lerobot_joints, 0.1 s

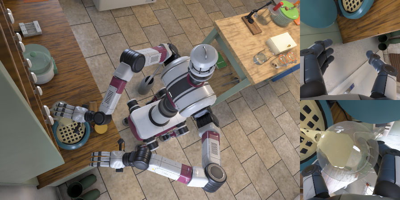R joints 125 -6 35 71 80 69 -70, 757 -145 133, 65 -56 -51, 46 -24 85, 90, tips 0 -56 145, 23 47 147, 0 52 147, -23 48 147. L joints 132 43 58 99 -86 -39 29, 688 167 202, 62 -34 -71, -62 34 -71, 80, tips 0 49 145, 23 -48 146, 0 -48 147, -23 -48 147. Torso joints 198. Camera 807 235 1261, -42 -21 -88, -85 45 29
{"right_j1.pos": 125.3, "right_j2.pos": -5.6, "right_j3.pos": 34.6, "right_j4.pos": 70.9, "right_j5.pos": 80.3, "right_j6.pos": 68.7, "right_j7.pos": -69.6, "right_grip.pos": 71, "right_thumb_x.pos": 0.0, "right_thumb_y.pos": -55.6, "right_thumb_z.pos": 145.0, "right_index_x.pos": 23.0, "right_index_y.pos": 46.7, "right_index_z.pos": 146.7, "right_middle_x.pos": 0.0, "right_middle_y.pos": 51.6, "right_middle_z.pos": 146.8, "right_ring_x.pos": -23.0, "right_ring_y.pos": 48.4, "right_ring_z.pos": 146.5, "left_j1.pos": 131.9, "left_j2.pos": 43.0, "left_j3.pos": 58.0, "left_j4.pos": 98.8, "left_j5.pos": -86.1, "left_j6.pos": -39.0, "left_j7.pos": 28.9, "left_grip.pos": 63, "left_thumb_x.pos": 0.0, "left_thumb_y.pos": 49.4, "left_thumb_z.pos": 144.7, "left_index_x.pos": 23.0, "left_index_y.pos": -48.0, "left_index_z.pos": 146.4, "left_middle_x.pos": 0.0, "left_middle_y.pos": -48.0, "left_middle_z.pos": 147.0, "left_ring_x.pos": -23.0, "left_ring_y.pos": -48.1, "left_ring_z.pos": 146.9, "t1.pos": 198.0}

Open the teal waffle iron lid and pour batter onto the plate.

{"right_j1.pos": 126.8, "right_j2.pos": -2.5, "right_j3.pos": 36.4, "right_j4.pos": 72.8, "right_j5.pos": 81.1, "right_j6.pos": 66.2, "right_j7.pos": -68.4, "right_grip.pos": 59, "right_thumb_x.pos": 0.0, "right_thumb_y.pos": -27.2, "right_thumb_z.pos": 143.1, "right_index_x.pos": 23.0, "right_index_y.pos": 30.2, "right_index_z.pos": 145.7, "right_middle_x.pos": 0.0, "right_middle_y.pos": 37.0, "right_middle_z.pos": 146.8, "right_ring_x.pos": -23.0, "right_ring_y.pos": 31.9, "right_ring_z.pos": 145.6, "left_j1.pos": 131.9, "left_j2.pos": 43.0, "left_j3.pos": 58.0, "left_j4.pos": 98.9, "left_j5.pos": -86.1, "left_j6.pos": -39.0, "left_j7.pos": 28.9, "left_grip.pos": 63, "left_thumb_x.pos": 0.0, "left_thumb_y.pos": 49.3, "left_thumb_z.pos": 145.4, "left_index_x.pos": 23.0, "left_index_y.pos": -47.6, "left_index_z.pos": 147.1, "left_middle_x.pos": 0.0, "left_middle_y.pos": -47.6, "left_middle_z.pos": 147.0, "left_ring_x.pos": -23.0, "left_ring_y.pos": -47.7, "left_ring_z.pos": 146.9, "t1.pos": 198.2}
